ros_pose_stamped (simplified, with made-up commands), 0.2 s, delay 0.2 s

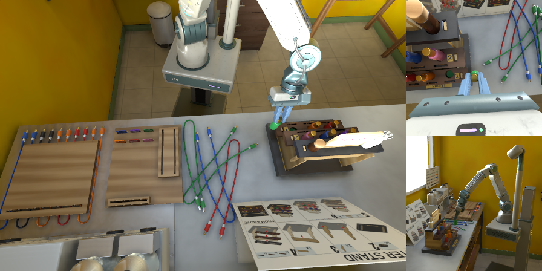R 378 398 176, 33 9 -94, 28 -96 0, 17. Base. Camera 740 193 740, -39 -8 -92, -21 98 1
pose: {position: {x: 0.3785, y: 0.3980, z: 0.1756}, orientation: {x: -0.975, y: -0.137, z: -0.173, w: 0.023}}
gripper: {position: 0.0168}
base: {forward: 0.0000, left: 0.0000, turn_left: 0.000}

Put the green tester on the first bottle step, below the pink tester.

pose: {position: {x: 0.3565, y: 0.4781, z: 0.1703}, orientation: {x: -0.975, y: -0.138, z: -0.173, w: 0.025}}
gripper: {position: 0.0000}
